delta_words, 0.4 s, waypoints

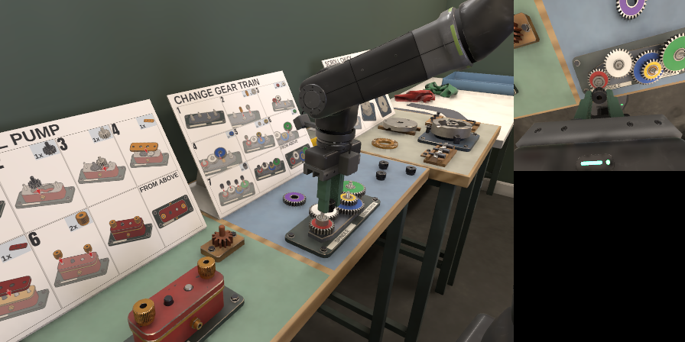R 138 350 607, 0 100 0, 74 0 67, 25. Camera 442, 0 42 91, 100 1 0

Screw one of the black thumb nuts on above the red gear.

R left 4 down 1 away 5 tipaway 0 close 25
